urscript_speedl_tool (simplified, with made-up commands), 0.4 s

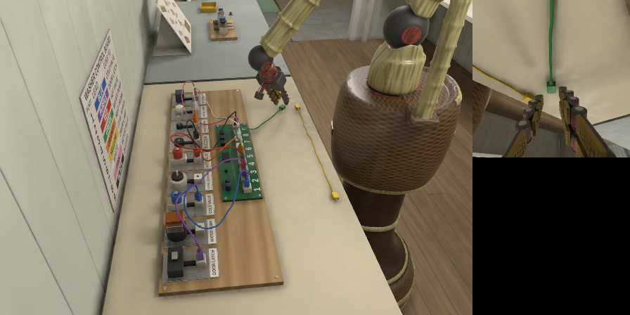R 163 757 1324, 33 82 47, -82 0 57, 27. Base. Camera 807, -1 62 79, 100 1 0

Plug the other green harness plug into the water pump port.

speedl(in_tool([0.025, -0.002, 0.037, 0.00, 0.00, 0.03]), a=5)
rq_move(203)
set_base([0.000, 0.000, 0.000])
